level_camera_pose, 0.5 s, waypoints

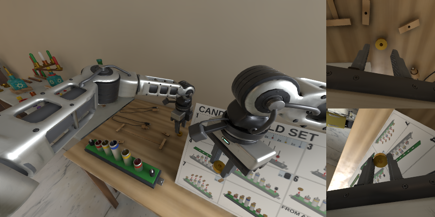R 144 284 151, 0 100 -1, -36 1 93, 27. L 87 409 410, 1 100 0, 66 0 75, 46. Base. Camera 1245, 0 58 82, 100 0 0
R536571288500600499464501593027 L522602352501600500566500575046 B500500500

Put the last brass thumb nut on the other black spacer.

R516570298500600500442500581018 L522602352500600500566500575046
